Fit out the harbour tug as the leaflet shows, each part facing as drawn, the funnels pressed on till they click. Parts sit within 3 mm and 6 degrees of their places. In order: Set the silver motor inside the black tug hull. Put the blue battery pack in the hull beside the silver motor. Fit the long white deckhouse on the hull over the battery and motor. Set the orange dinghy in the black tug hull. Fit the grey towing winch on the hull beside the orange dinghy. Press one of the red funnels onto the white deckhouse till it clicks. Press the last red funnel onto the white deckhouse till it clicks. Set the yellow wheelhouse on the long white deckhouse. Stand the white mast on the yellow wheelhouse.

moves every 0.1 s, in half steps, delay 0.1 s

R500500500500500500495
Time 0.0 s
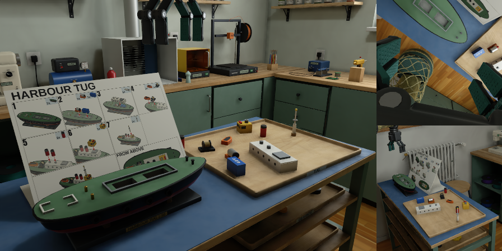C518 R494508406500600500553500585112e614442408

R504506507500502500500
R512518518500506500483
R523536538500510500500
R534552554500516500484
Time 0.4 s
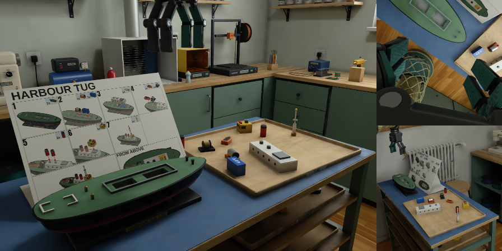C518 R496510409499600500556500583094e615442409

R539562565500520500500e534522533
R541566569500520500484e534526537
R542570570500520500500e534526533
R543568568500520500485e532524529
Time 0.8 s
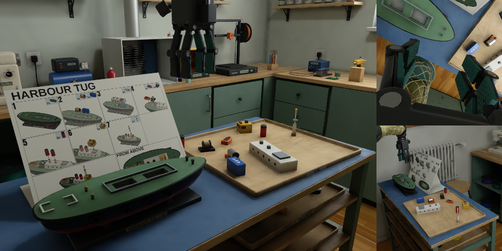C518 R504524423500600500567501574068e622446416

R543566568502520499500e529524529
R543566568502520499485e529526529
R541568569500520500500e526526528
R542568570500520500500e525526527
